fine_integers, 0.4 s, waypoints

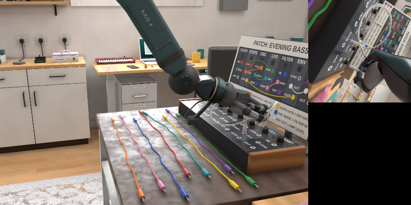R 660 -447 935, 25 -89 -38, 95 30 -7, 0, tips 18 40 105, 19 58 108, 7 45 62. Camera -10 -821 1188, 61 75 -28, 78 -63 -1
66018,-44680,93523,11845,16968,-8771,0,1755,3954,10534,1883,5840,10762,653,4466,6244

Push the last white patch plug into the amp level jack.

66181,-44420,91146,11789,16957,-8789,0,1887,4872,10014,2030,4936,10250,653,4446,6290
